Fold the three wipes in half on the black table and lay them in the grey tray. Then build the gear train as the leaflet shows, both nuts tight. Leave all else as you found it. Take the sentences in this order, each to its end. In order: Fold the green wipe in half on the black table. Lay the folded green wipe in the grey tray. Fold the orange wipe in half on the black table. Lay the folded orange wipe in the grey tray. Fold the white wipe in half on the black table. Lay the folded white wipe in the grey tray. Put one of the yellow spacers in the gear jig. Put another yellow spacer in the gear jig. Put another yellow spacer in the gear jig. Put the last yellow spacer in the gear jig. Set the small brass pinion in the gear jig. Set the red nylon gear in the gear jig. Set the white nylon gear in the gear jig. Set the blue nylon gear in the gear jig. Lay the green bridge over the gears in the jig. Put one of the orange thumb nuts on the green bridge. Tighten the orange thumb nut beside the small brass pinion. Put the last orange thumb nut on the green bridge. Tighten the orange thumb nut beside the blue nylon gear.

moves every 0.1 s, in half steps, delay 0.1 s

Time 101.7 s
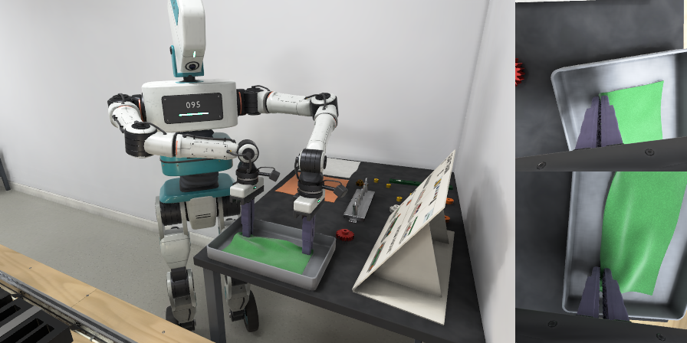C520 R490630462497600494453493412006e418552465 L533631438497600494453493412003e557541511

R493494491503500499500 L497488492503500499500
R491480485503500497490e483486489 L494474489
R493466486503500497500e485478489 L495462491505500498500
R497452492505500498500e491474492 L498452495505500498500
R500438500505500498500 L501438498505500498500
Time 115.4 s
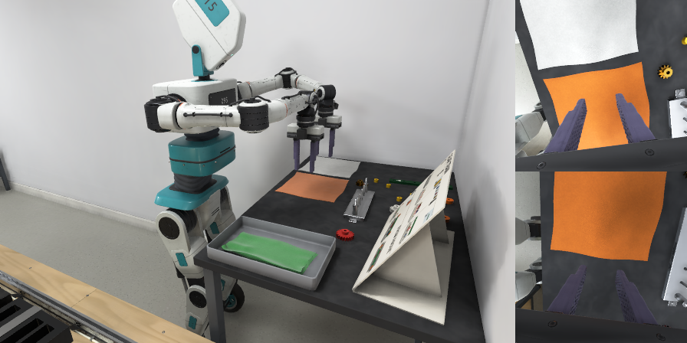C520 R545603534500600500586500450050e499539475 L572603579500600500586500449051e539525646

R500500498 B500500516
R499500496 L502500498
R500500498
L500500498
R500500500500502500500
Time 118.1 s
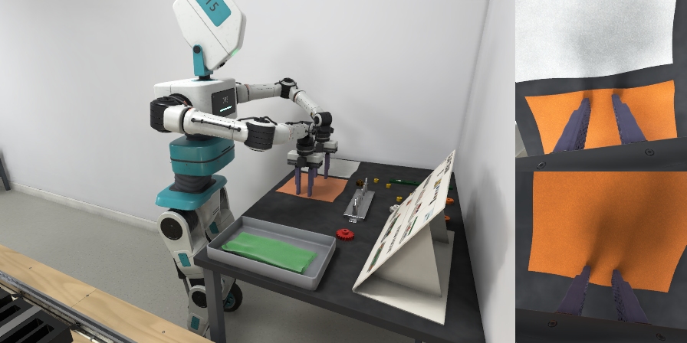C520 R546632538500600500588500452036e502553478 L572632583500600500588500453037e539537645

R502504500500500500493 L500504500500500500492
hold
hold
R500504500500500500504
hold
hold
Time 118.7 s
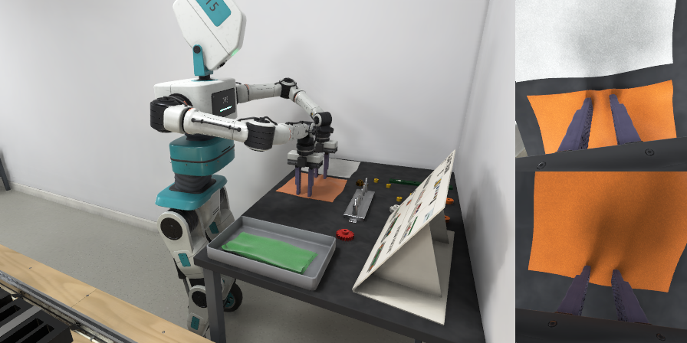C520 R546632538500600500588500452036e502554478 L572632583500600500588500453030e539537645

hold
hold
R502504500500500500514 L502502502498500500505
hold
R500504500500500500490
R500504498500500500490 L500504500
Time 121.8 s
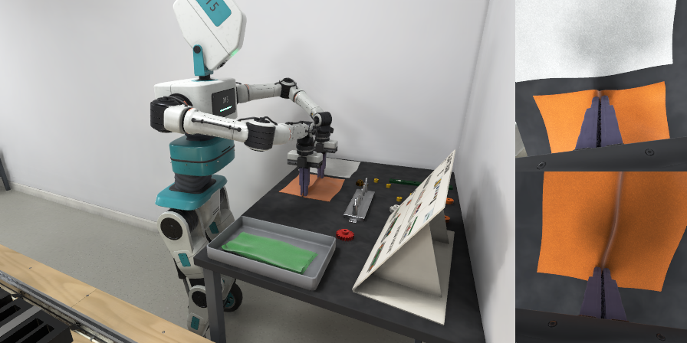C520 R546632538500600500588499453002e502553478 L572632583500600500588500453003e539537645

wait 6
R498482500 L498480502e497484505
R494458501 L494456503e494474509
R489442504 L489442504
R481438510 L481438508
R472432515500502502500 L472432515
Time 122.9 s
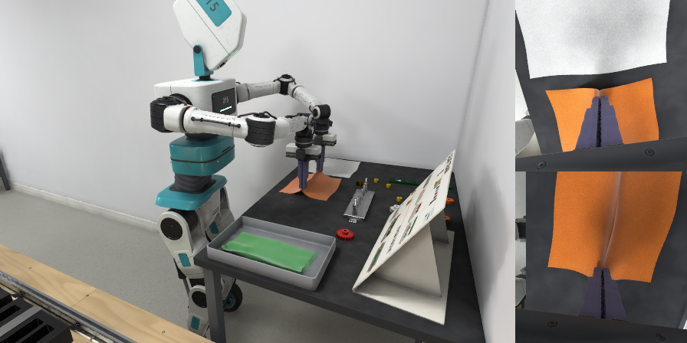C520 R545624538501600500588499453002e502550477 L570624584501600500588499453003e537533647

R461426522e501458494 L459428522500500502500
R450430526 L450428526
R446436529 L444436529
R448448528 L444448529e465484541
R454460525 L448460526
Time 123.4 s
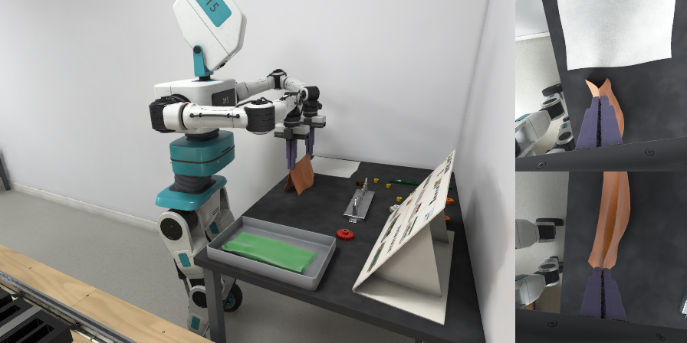C520 R532604545501600500588499452002e503540476 L558604591501600500588499453003e529528659

R461474520 L457474522
R472486513 L470486516
R487510507 L487510507
R502532500 L504532497
R515540493 L517540493
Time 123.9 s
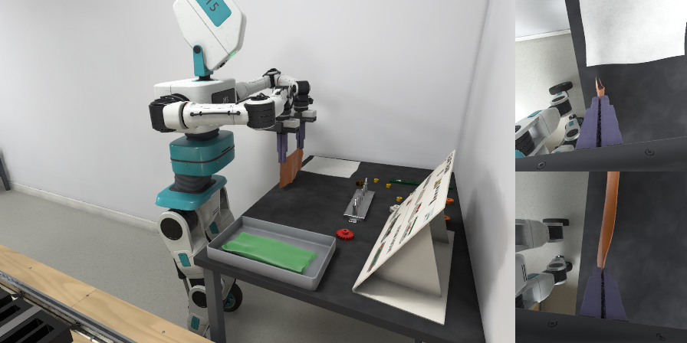C520 R525600549500600500588500452002e503537477 L549600595500600500588500453003e523527665

R526536487 L524536487
R531530482 L531530482
R537526479 L539526480
R546522475 L546520477e526496467
R552518472 L552516472e527494462
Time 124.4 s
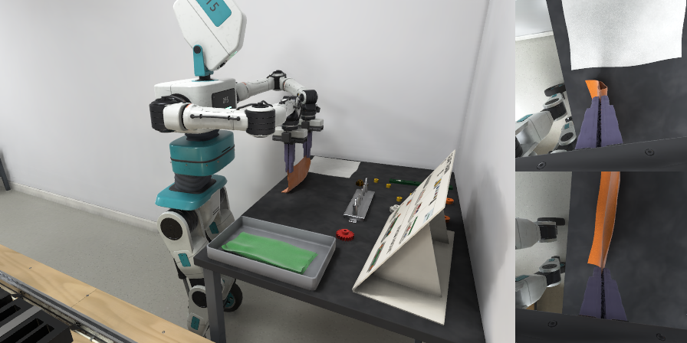C520 R533610545500600500588500452003e503542476 L558610591499600500588501453003e529529660

R556514471 L554514471e529498458
R554514471 L554516471
R548520475500500500500 L548520475
R541526478502500502500 L541524478500500502500
R535530481503500504500 L535530481503500504500
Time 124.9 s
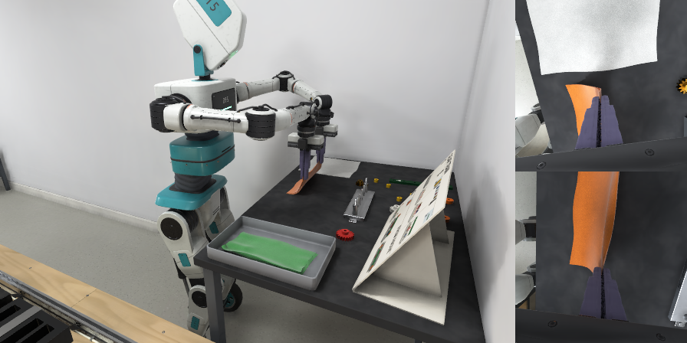C520 R547615537499600500588501452003e503545477 L571615583499600500588501453003e537529648

R533532481503500504500 L533534483503500504500
R532534484503500506500 L532534484503500504500
R532534484503500506500 L532534484503500506500
R533536483503500504500 L533534483503500506500
R533536481503500504500 L533534481503500504500
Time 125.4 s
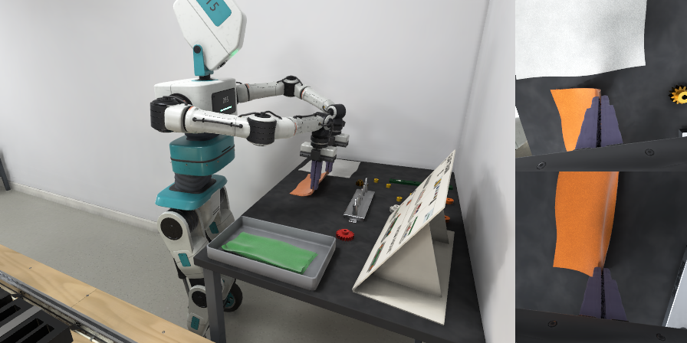C520 R555623533493600503588507452003e503550481 L580623579494600503588507453003e542534636

R529530482 L532530484502500502500
R526522485500500502500 L528524487
R520512490 L520512490500500500500
R515504493500500498514 L513504493500500500514
R511500494499500496509 L509500496500500498509
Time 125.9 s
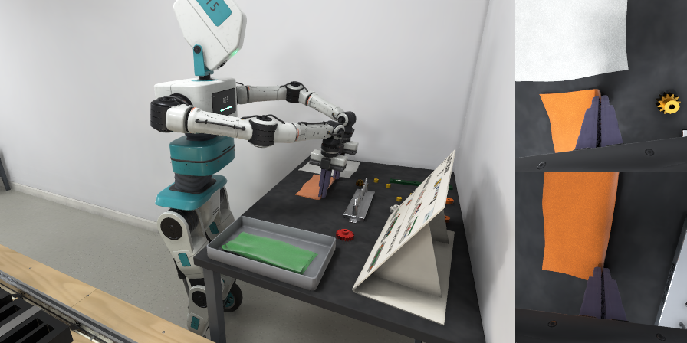C520 R563630529490599505587511452003e504554488 L588630575491599505588510453003e545540625

R509500494497500496520 L509500496499500496520
R507500497497500496500 L507500497497500496500
R504500499497500496500 L504500497497500496500
hold
L500498500500500498500
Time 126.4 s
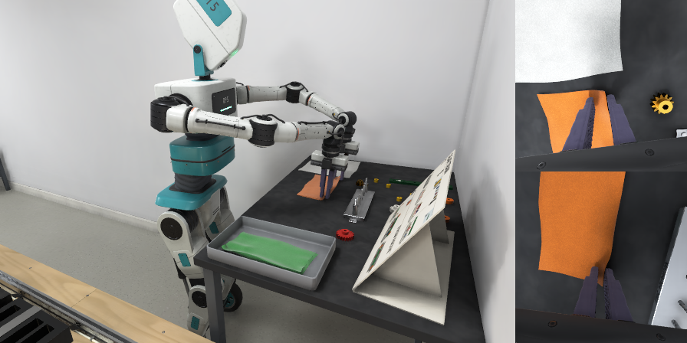C520 R564630528494600503588507452021e504553488 L589630574493600503588508453023e545540624

hold
hold
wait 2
R504494497500500500510 L504496497500500500510
R507490497 L507490497
R506490497 L507490497
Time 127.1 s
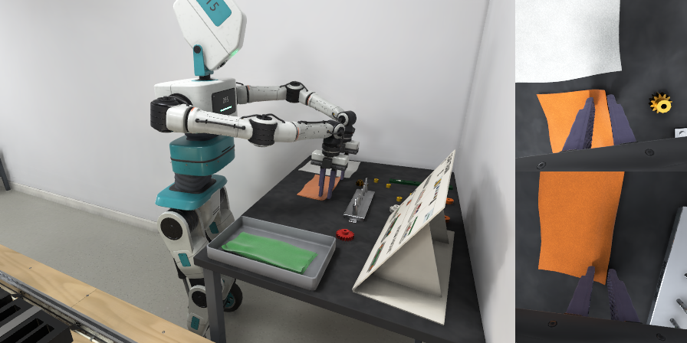C520 R565629527494600503588507452023e504553488 L590629574494600503588507453023e545540625

R504494497 L506494497
hold
hold
hold
R500506502 L500508502
R500514500 L500514502
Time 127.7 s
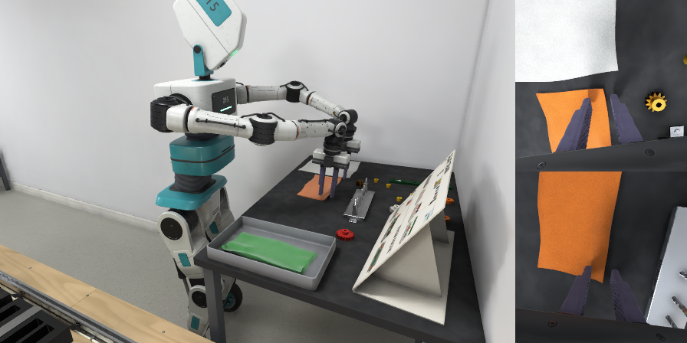C520 R566628527494600503588507452033e504552489 L591628573494600503588507453033e545539624

R500518500 L500516500
R500514500 L500514500
R500508500 L500510500
R500506500 L500506500
hold
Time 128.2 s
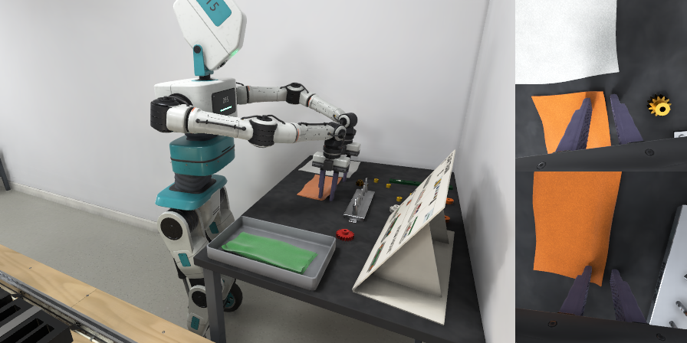C520 R566631527494600503588507452033e504554490 L591632573494600503588507453033e546541623

hold
R500502500500500500495 L500500500500500500495
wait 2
R500500500500500500505 L498500500500500500505
hold
R500500500
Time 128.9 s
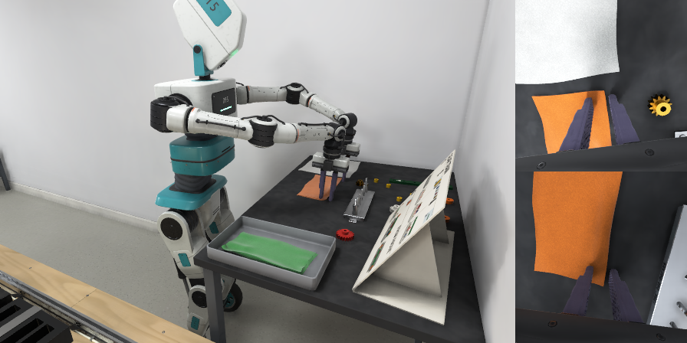C520 R566632527494600503588507452027e504554490 L590632573494600503588507453028e546541623

R500500500500500500493 L500500500500500500493
R498500500
R498502500500500500493 L498500502500500500490
R496502503e499494494 L498500502500500500490
R496500503500500500493 L494502503500500500497
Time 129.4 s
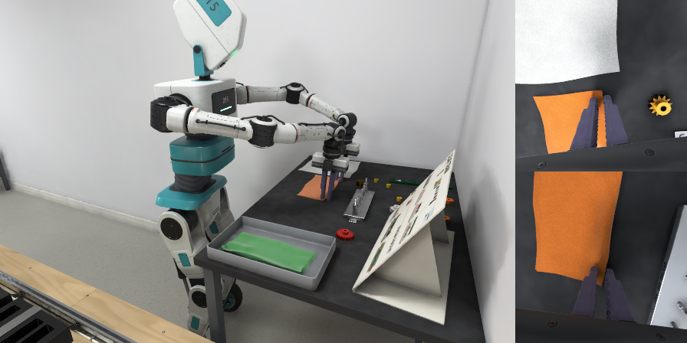C520 R565632527494600503588507452014e504554489 L590631573494600503588507453011e545541623

R494500503500500500493 L494502503
R496502501500500500495 L493504503
R494502503 L493504503
R493502503 L491504506
R493502503 L491504506
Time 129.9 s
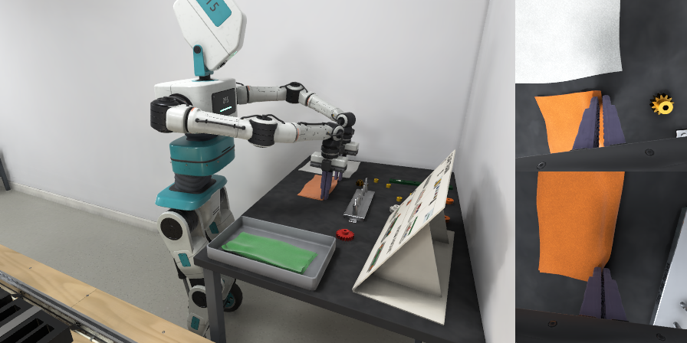C520 R564631528494600503588507452002e504553488 L589631574495600503588506453007e545540625

R494502503 L493504505
R494502503 L493504503e500494502
R494502503 L493504503
hold
L496506503500500502495
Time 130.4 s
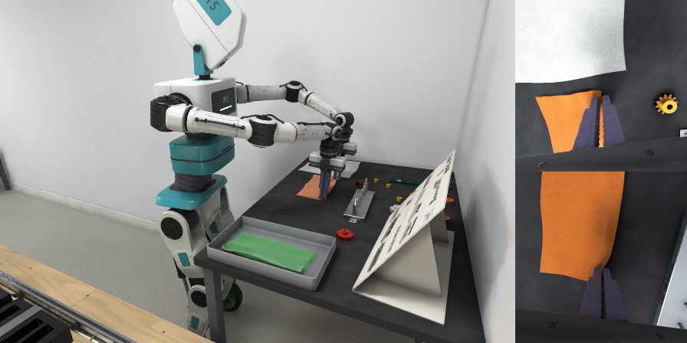C520 R563631528494600503588507452002e504553487 L588631574495600503588506453007e545539626

hold
L496504503
hold
hold
hold
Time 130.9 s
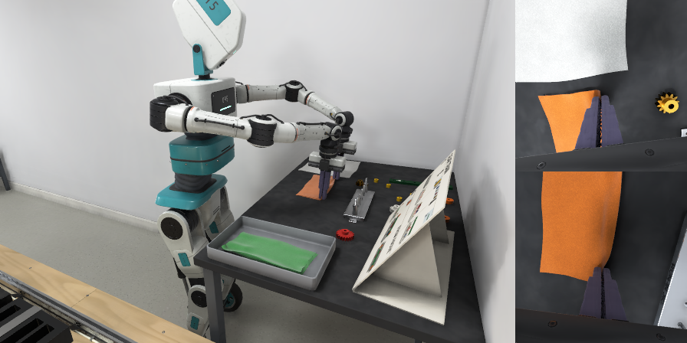C520 R563631528494600503588507452002e504553487 L587630575494600503588507453003e545539627

hold
R496478503500500498500 L496490503500500498500
R493454505497500496500 L489466506497500496500
R487444507497500496500 L485450507497500494500
R480444512499502496500 L485442507497502496500
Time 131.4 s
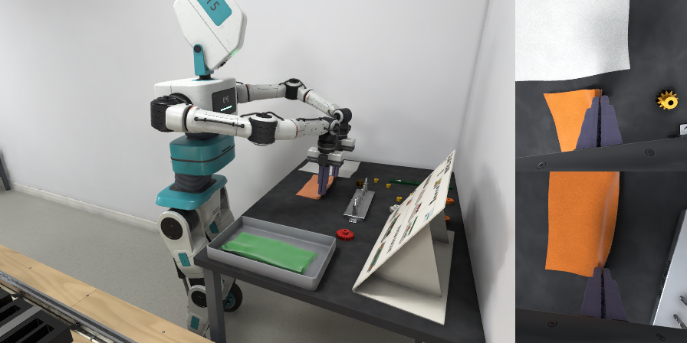C520 R562625529496600502588504452002e504551484 L586625576496600502588505453002e544537630

R477442519497506496500 L492440510498506498500
R475440527498512498500 L497440515498512498500
R471440540498518498500e503462504 L502440520500520498500
R467440549500524498500 L504440524500526498500e486472523
R465448553500528500500 L503448526500528498500
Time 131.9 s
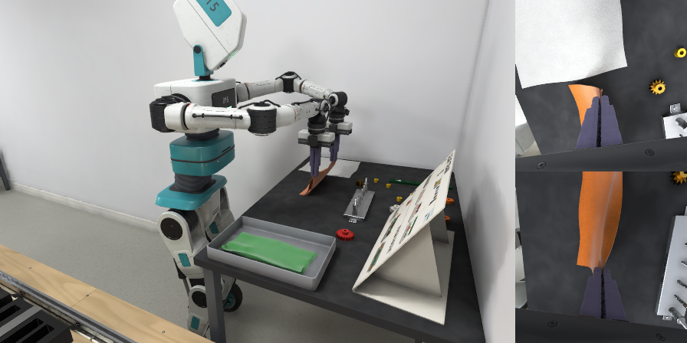C520 R554609537500600500582500443002e504542481 L584609580499600501582501443002e541530638

R466456555500528500500 L501456524500526498500
R465468553498526500500 L501468524500524500500
R467474551500524500500 L498472521500524500500
R467478549500522500500 L494478520500522500500
R465478551500522500500 L492480520500522500500
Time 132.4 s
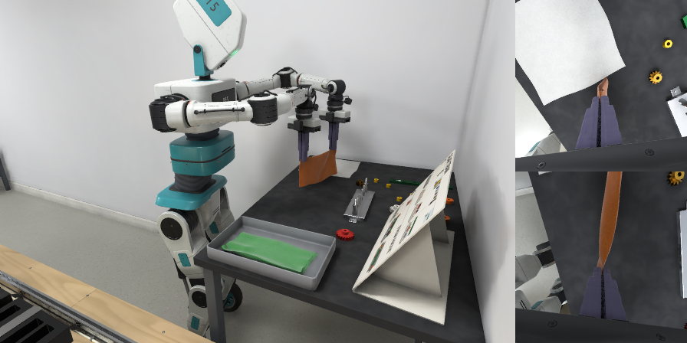C520 R545599551500600500566500425002e505536487 L584599586500600500566500425002e538525644

R465482551500522502500 L490482522500522502500
R465486551500520502500 L486486521500520502500
R465492553500520500500 L483492519502520500500
R467494551502518500500 L485494519502520500500
R479496530502512500500 L492496512500512500500
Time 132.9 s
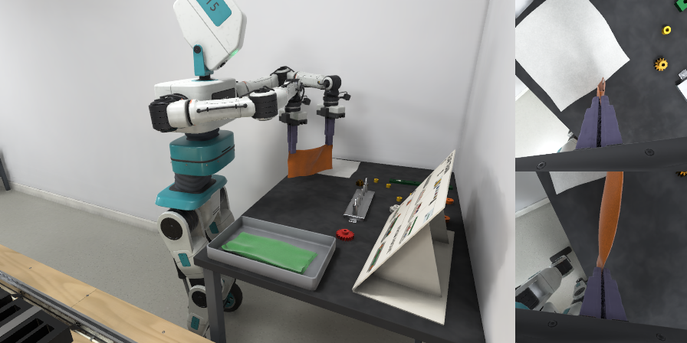C520 R536595566500600499550499413002e506534497 L581595592500600500550500413002e534525650

R494500509 L496500503
hold
hold
hold
hold
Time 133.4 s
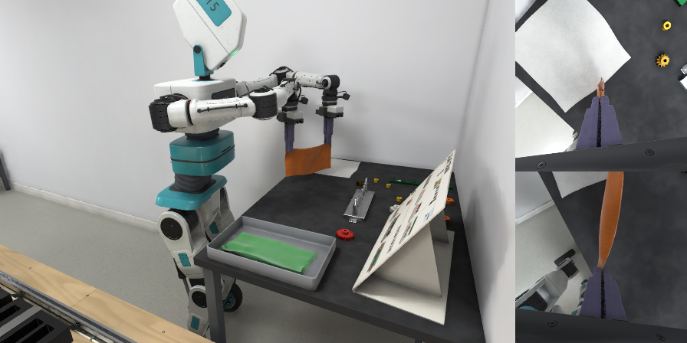C520 R534595568500600500546500411002e506534499 L580595593500600500547500412002e534525652

hold
hold
hold
B500500497
B500500489
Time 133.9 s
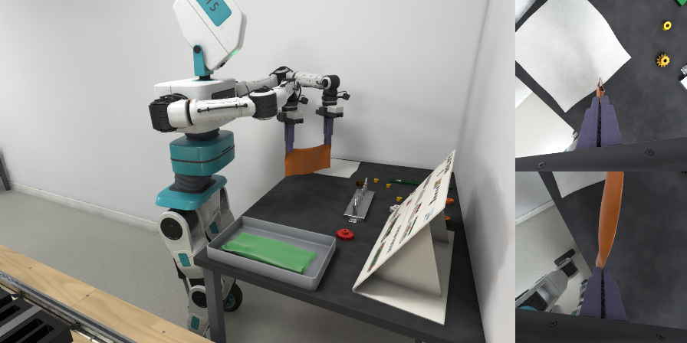C520 R534595568500600500546500411002e506534499 L580595593500600500547500412002e534525652

B500500479
R500500498 B500500469
B500500461
L501498498 B500500452
R499500498 L501498498500502500500 B500500445
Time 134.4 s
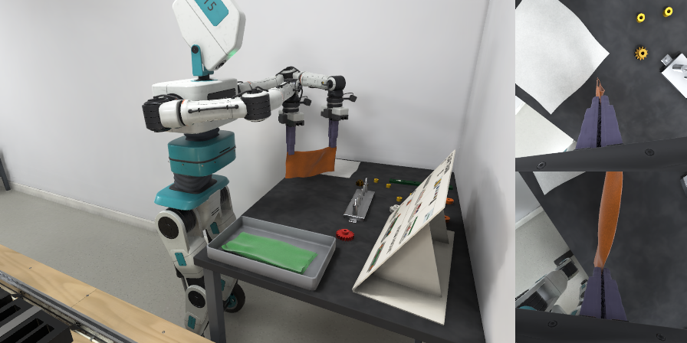C520 R534595559500600500538500408002e500534493 L582595580500600500539500408002e541525643

B500500438
L499500498 B500500432
B500500427
B500500424
B500500421
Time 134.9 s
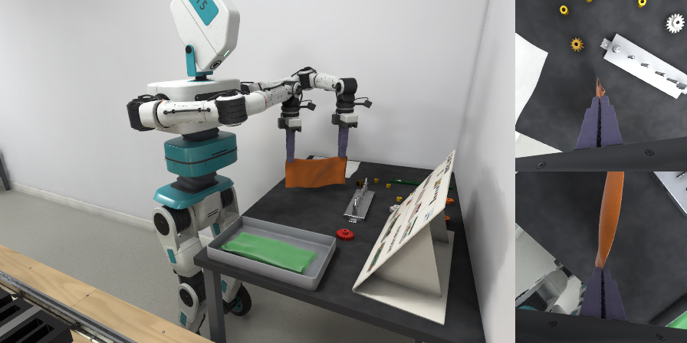C520 R531595533500600500512500401002e482534479 L583594539500600500512500401002e559525614

R500500500498502501500 B500500420
B500500420
L500500500 B500500422
B500500424
B500500428
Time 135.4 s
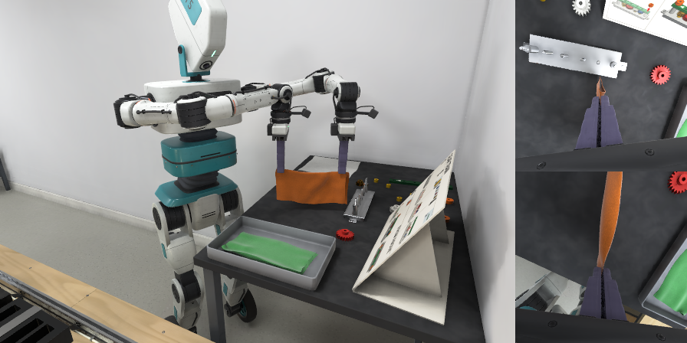C520 R520595508500600500484500401002e456534470 L572595500500600500485500401002e570525575

B500500432
B500500438
B500500446
B500500454
L502500501 B500500462
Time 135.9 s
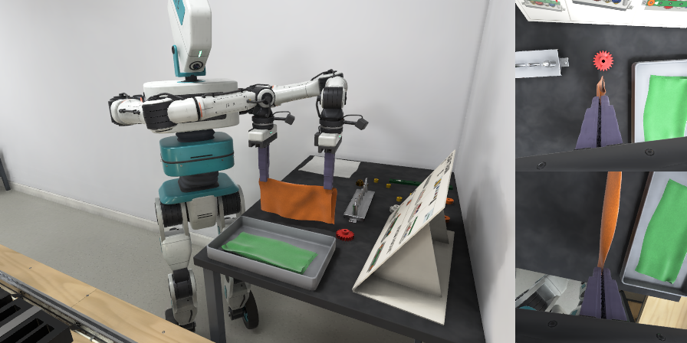C520 R504595488500600500459500409002e434534468 L551595467500600500459500409002e569525542

B500500470
L501500503 B500500480
R502500501 L501500503 B500500490
R502500501500498500500 L504500502
hold
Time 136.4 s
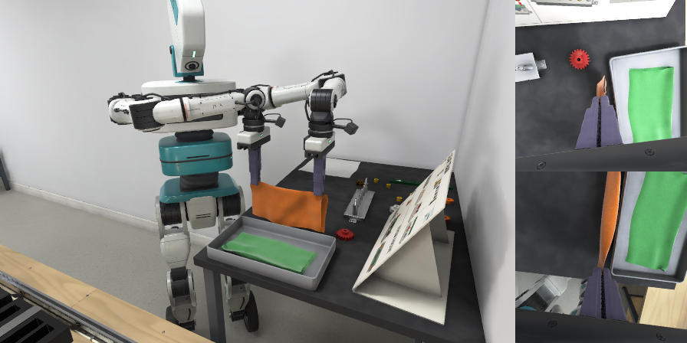C520 R498595483500600500451500413002e425534468 L544595458500600500452500412002e567525529

hold
hold
hold
hold
hold
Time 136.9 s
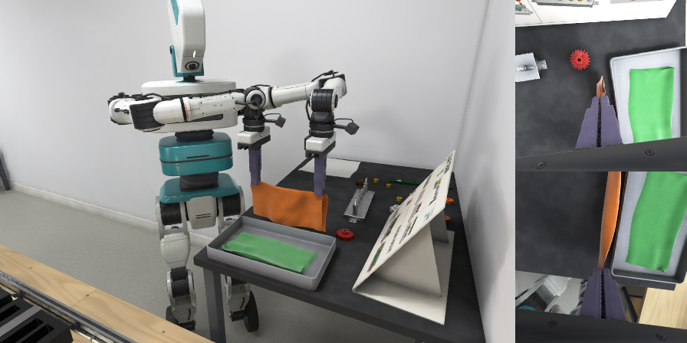C520 R498595483500600500452500412002e425534468 L544595458500600500452500412002e567525530

hold
hold
hold
hold
hold
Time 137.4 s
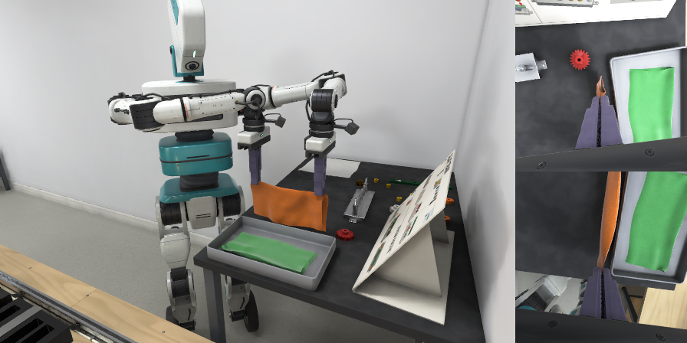C520 R498595483500600500452500412002e425534468 L544595458500600500452500412002e567525530

hold
hold
hold
hold
hold
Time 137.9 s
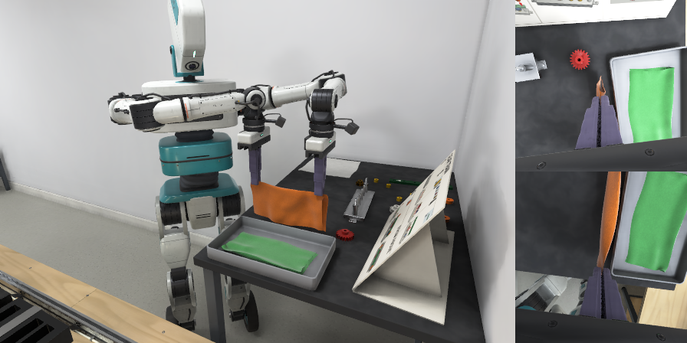C520 R498595483500600500452500412002e425534468 L544595458500600500452500412002e567525530

hold
hold
hold
hold
hold
R498512495 L498512495
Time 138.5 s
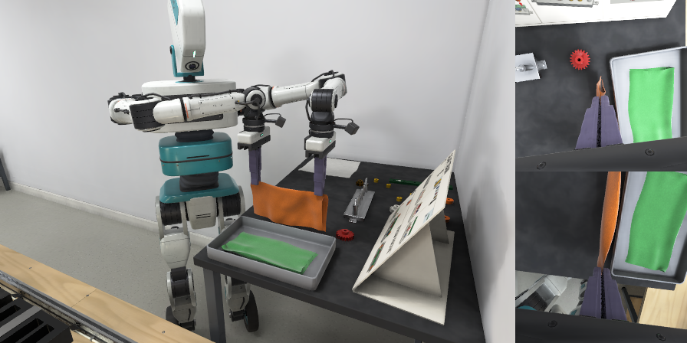C520 R498595483500600500452500412002e425534468 L544595458500600500452500412002e567525530

R494526489 L496526490
R490532483 L490532483
R487530475 L486530477
R478528460 L478528460
R470530446 L471530445
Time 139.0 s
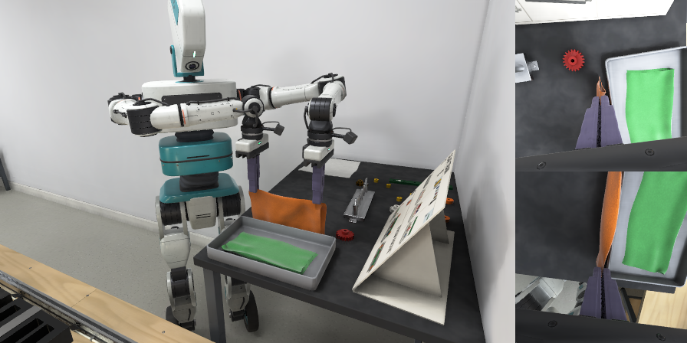C520 R496601479500600500452500412002e422538467 L542601455500600500452500412002e566527526

R464530435 L465530433
R463528433 L463528433
R469524439500500500500 L468526441
R473522450 L473524450496500500500
R477522458503500499500 L477520456
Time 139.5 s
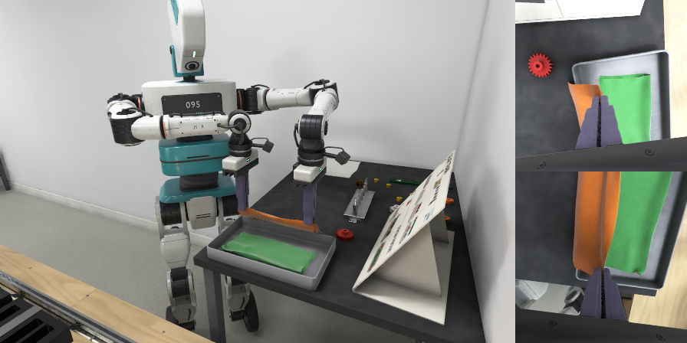C520 R487609463500600500452500412002e412542461 L533608439500600501452501412002e555531509

R479522461503500497500 L481520462495500502500
R481522464505500498500e477508493 L481520464495500502500
R482522466505500498500 L482524466
R483526467506500496500 L483528469496500500500
R483532469506502496500 L485532470
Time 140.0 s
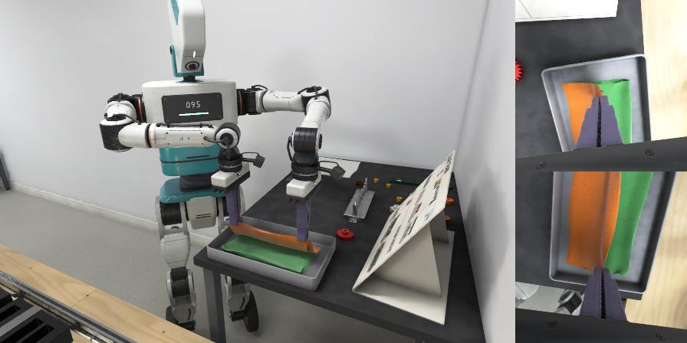C520 R481615453502600504453505412002e406545459 L527614428498600498452497412002e547535501

R486532472506502496500 L486532470497500501500
R488532478503500497500 L487532475497500501500
R489530480503500497500 L489528480
R490526483505500498500 L492526484
R493522486505500498500 L493524486
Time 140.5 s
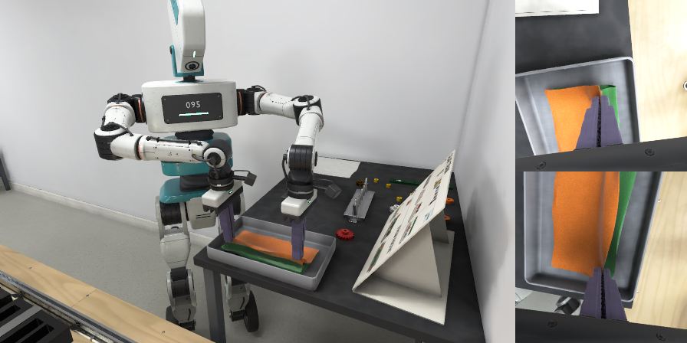C520 R477623446505599509453511413002e402551458 L523623421497600496452495412002e540541496

R496522490 L494522489
R496512494501500498500 L499512493
hold
R500500500
hold
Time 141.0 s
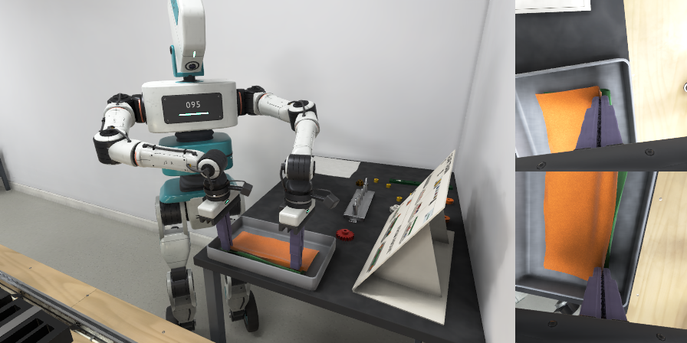C520 R476627443507599512453514413002e400554459 L522627419498600495452495412002e536544494

hold
hold
R498500499500500500514 L499500497500500500514
R497500497499500502510 L498500495499500502510
R496500494 L496500494
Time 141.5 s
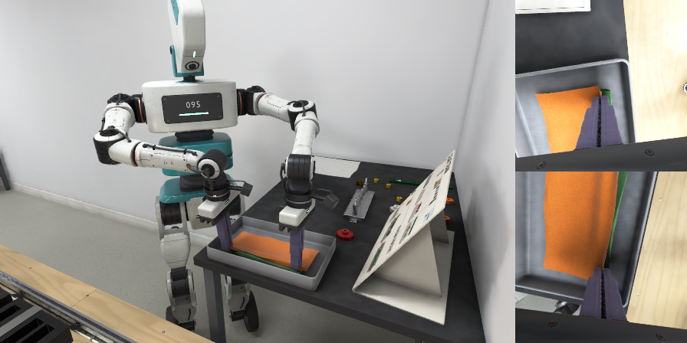C520 R476628443507599512453514413002e401554459 L522627418498600495453495412002e536544494

R498498495497500501500 L496498494
R498498495497500501500 L496498494498500499500
R496498494497500503506 L496498494497500501506
R496496494495500502500 L498496495
R498492495495500502500 L497492497497500501500
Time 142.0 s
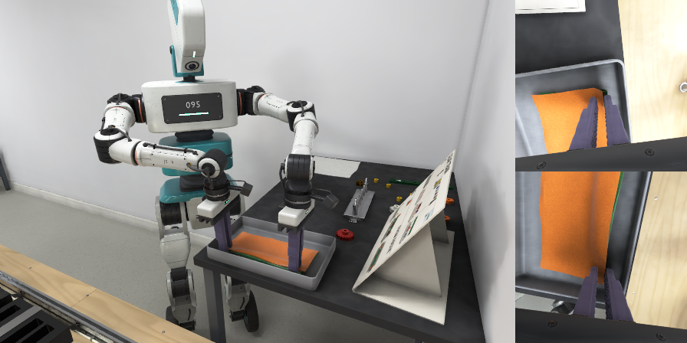C520 R475627441505599509453510412012e401553459 L521627417496600494453493412012e535544494

R498486495494500504500 L497486497
R499478497494500504506 L499478497497500501511
R501466503492500503500 L501466503
R503452508492500503506e502462496 L505452509500500500505
R507432514494500504500 L508432512503500499500
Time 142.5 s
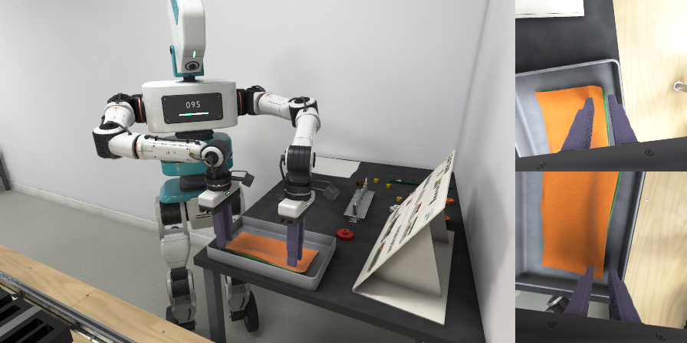C520 R475621441502600503453503412030e401550458 L521620417496600492453491412030e537541495

R510424517497500503500 L508424516
R508450512497500501500 L505450513503500499500
R502482505499500502500 L502484505e498484499
hold
hold
